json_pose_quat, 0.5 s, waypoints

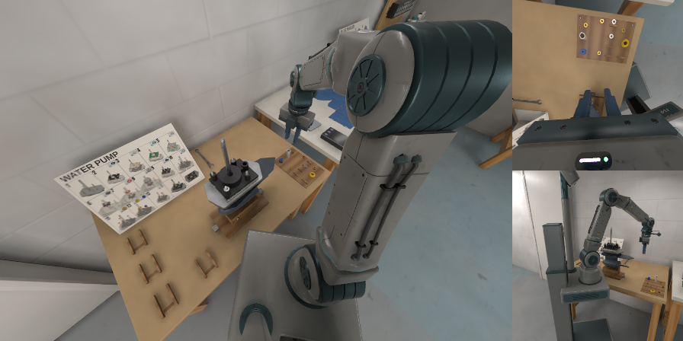R 497 99 272, -1 0 -100, -45 -89 0, 24. Base. Head 9 55. Camera -5 161 740, 57 9 -82, 15 -99 0
{"arm": {"position": [0.497, 0.099, 0.272], "rotation": [0.002, -0.973, 0.232, 0.004], "gripper": 0.024}, "base": [0.000, 0.000, 0.000], "head": [0.153, 0.958]}

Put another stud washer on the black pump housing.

{"arm": {"position": [0.587, -0.014, 0.153], "rotation": [0.003, -0.956, 0.294, 0.004]}}
